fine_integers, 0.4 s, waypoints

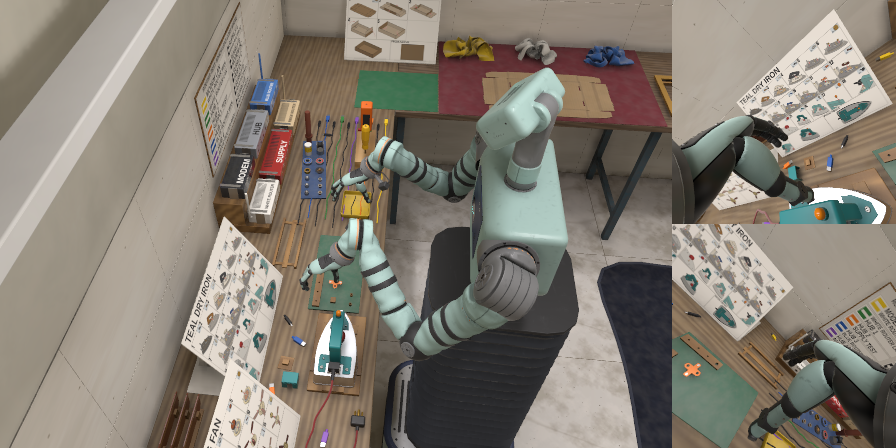R 393 -232 274, 0 0 -100, 100 0 0, 81, tips 13 -10 103, 20 89 104, 5 90 105. L 432 70 260, 1 0 -100, -93 -38 -1, 66, tips 12 0 105, 20 -78 105, 5 -78 105. Base. Camera 241 965 1487, 11 -66 -74, -99 -15 -1
39293,-23198,27382,22206,22188,22,8060,1269,-1037,10330,1994,8888,10432,534,8961,10529,43235,7046,25972,-26061,17507,-119,6614,1244,38,10476,1987,-7830,10529,523,-7843,10527,0,0,0

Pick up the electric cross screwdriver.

39327,-23257,27354,22206,22190,23,8060,1258,-1031,10331,2000,8893,10430,540,8962,10528,43274,7006,26017,-26063,17503,-111,6593,1251,-30,10467,1981,-7788,10515,516,-7804,10524,978,-9337,-426
